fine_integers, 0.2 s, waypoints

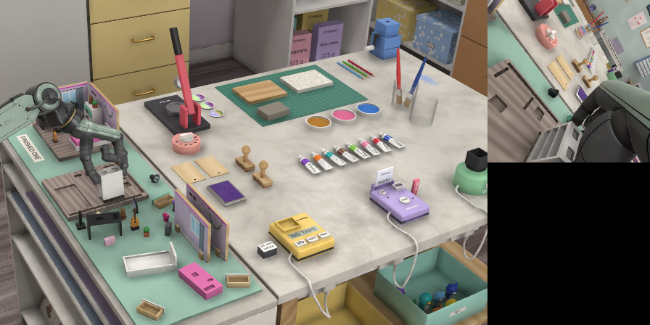R 528 165 853, 13 -33 -93, 97 23 5, 34, tips 20 19 148, 20 92 150, 8 54 76, -13 52 67. Camera 251 -1519 1951, 30 79 -53, 95 -32 5
52816,16514,85250,17561,21976,-2592,3435,1976,1921,14828,1951,9166,14973,785,5366,7617,-1331,5215,6718

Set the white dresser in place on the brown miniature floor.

52759,16469,85262,17518,22095,-2555,1997,1974,2714,14734,1965,8340,14917,785,5369,7608,-1330,5224,6721
